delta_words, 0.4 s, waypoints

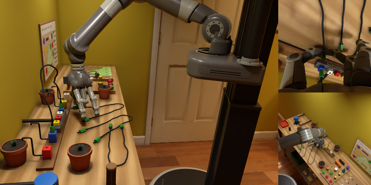R -242 443 940, 5 100 -7, 60 -8 -80, 0, tips 0 -15 157, 30 104 172, 0 8 160, -30 104 172. Camera 481, 2 35 94, 100 -6 0

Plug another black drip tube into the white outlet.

R right 20 up 133 away 10 tipaway 18 ccw 18 tipleft 5t500508495i500504497m500487492r500504497
